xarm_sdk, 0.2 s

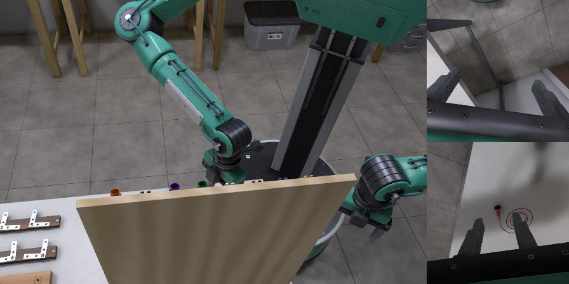R 490 -141 69, 9 -4 -100, 42 91 0, 44. L 464 187 126, 0 0 -100, 0 100 0, 110. Base. Camera 1002 31 923, -59 -23 -77, -44 90 7
right.set_servo_cartesian([489.8, -141.1, 68.8, -180.0, 5.7, 155.3])
right.set_gripper_position(336)
left.set_servo_cartesian([463.9, 187.5, 125.8, -180.0, -0.1, -180.0])
left.set_gripper_position(850)
base.move(0.0, 0.0, 0.0)

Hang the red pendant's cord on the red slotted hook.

right.set_servo_cartesian([490.4, -141.9, 62.0, -180.0, 5.7, 155.3])
right.set_gripper_position(313)
left.set_servo_cartesian([464.0, 187.5, 125.7, -180.0, -0.1, -180.0])
